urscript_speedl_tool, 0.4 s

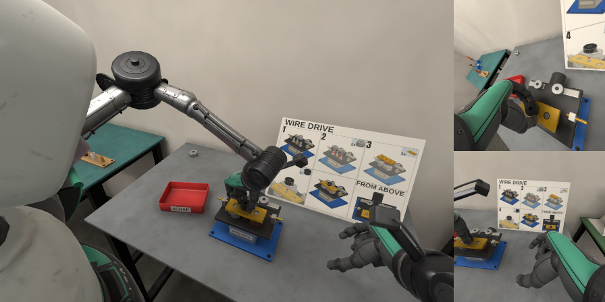R 220 390 256, -44 83 35, 62 0 78, 43, tips 15 7 125, 15 87 126, 6 44 75, -10 41 66, -21 39 60. L 47 435 427, 0 100 -3, 40 -3 -91, 28, tips 13 -25 124, 23 -69 125, 5 -68 125, -10 -43 56, -22 -42 51. Base. Camera 569, -1 52 85, 100 2 0

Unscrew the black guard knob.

speedl(in_tool([0.000, 0.000, 0.000, 0.00, 0.00, 0.00]), a=5) # right
rq_move(140) # right
set_thumb([0.000, 0.000, 0.000]) # right
set_index([0.000, 0.000, 0.000]) # right
set_middle([0.000, 0.000, 0.000]) # right
set_ring([0.000, 0.000, 0.000]) # right
set_little([0.000, 0.000, 0.000]) # right
speedl(in_tool([-0.001, -0.002, -0.003, 0.02, 0.01, 2.10]), a=5) # left
rq_move(166) # left
set_thumb([0.000, 0.008, 0.000]) # left
set_index([0.000, -0.004, 0.000]) # left
set_middle([0.000, -0.006, 0.000]) # left
set_ring([0.000, 0.003, 0.006]) # left
set_little([0.000, 0.000, 0.000]) # left
set_base([0.000, 0.000, 0.000])
